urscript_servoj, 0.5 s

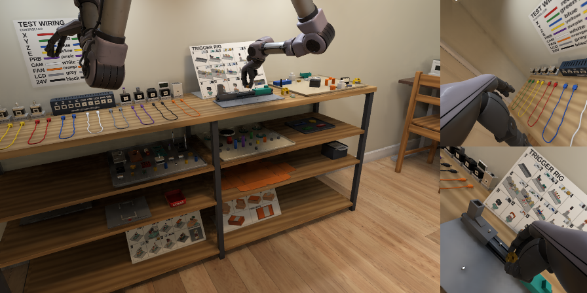R joints -17 34 104 23 -49 17, 406 -444 927, 0 0 -100, 100 -8 0, 17, tips 16 31 124, 22 64 125, 5 64 125, -12 43 56, -28 40 51. L joints 10 16 130 155 106 -144, 472 334 1141, 12 23 -97, -62 -74 -25, 96, tips 15 12 123, 26 -105 124, 5 -106 125, -16 -106 122, -40 -102 103. Torso joints 701. Base. Camera -724 543 1236, 75 -53 -39, -59 -81 -5
servoj([-0.2956, 0.5961, 1.8226, 0.3941, -0.8573, 0.2909]) # right
rq_move(209) # right
set_thumb([0.016, 0.031, 0.124]) # right
set_index([0.022, 0.064, 0.125]) # right
set_middle([0.005, 0.064, 0.125]) # right
set_ring([-0.012, 0.043, 0.056]) # right
set_little([-0.028, 0.040, 0.051]) # right
servoj([0.1778, 0.2851, 2.2722, 2.7026, 1.8500, -2.5055]) # left
rq_move(0) # left
set_thumb([0.015, 0.012, 0.123]) # left
set_index([0.026, -0.105, 0.124]) # left
set_middle([0.005, -0.106, 0.125]) # left
set_ring([-0.016, -0.106, 0.122]) # left
set_little([-0.040, -0.102, 0.103]) # left
set_torso([0.701])
set_base([0.000, 0.000, 0.0000])

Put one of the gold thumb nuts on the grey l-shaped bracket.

servoj([-0.1126, 0.4710, 1.7955, 0.5931, -1.0199, -0.1972]) # right
rq_move(247) # right
set_thumb([0.017, 0.050, 0.117]) # right
set_index([0.021, 0.054, 0.122]) # right
set_middle([0.005, 0.054, 0.121]) # right
set_little([-0.028, 0.040, 0.050]) # right
servoj([0.1781, 0.2865, 2.2721, 2.7053, 1.8511, -2.5042]) # left
